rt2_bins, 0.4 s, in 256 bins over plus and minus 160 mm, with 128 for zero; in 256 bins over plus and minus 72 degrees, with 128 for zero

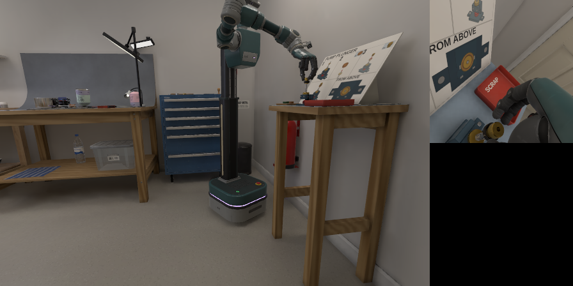R 585 -89 992, 0 1 -100, 96 -28 0, 26, tips 15 27 125, 23 67 125, 7 68 126, -10 41 59, -22 40 54. Base. Camera 1120 -1022 884, -80 57 -20, 59 81 -2

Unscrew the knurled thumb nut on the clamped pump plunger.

0 129 127 127 128 129 47 190 128 128 128 128 126 128 128 127 128 128 128 131 128 129 131 128 128 128
